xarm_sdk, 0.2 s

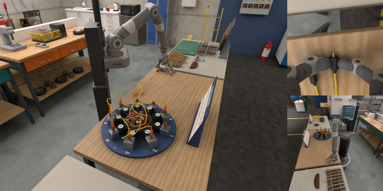R 541 247 844, 2 -2 -100, 73 -69 3, 11, tips 0 -20 158, 30 117 164, 0 15 160, -30 115 165. Base. Camera 65 -1372 1644, 13 82 -56, 99 -16 0
arm.set_servo_cartesian([540.5, 247.1, 844.0, 178.2, 0.1, 46.5])
arm.set_gripper_position(63)
arm.move_thumb(0.0, -19.9, 157.5)
arm.move_index(30.3, 116.5, 164.1)
arm.move_middle(0.0, 14.7, 159.7)
arm.move_ring(-30.3, 115.5, 164.8)
base.move(0.0, 0.0, 0.0)

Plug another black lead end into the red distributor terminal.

arm.set_servo_cartesian([540.5, 247.1, 843.8, 178.2, 0.1, 46.5])
arm.set_gripper_position(0)
arm.move_thumb(0.0, -17.6, 156.6)
arm.move_index(30.3, 116.5, 163.1)
arm.move_middle(0.0, 10.9, 158.2)
arm.move_ring(-30.3, 114.5, 164.8)
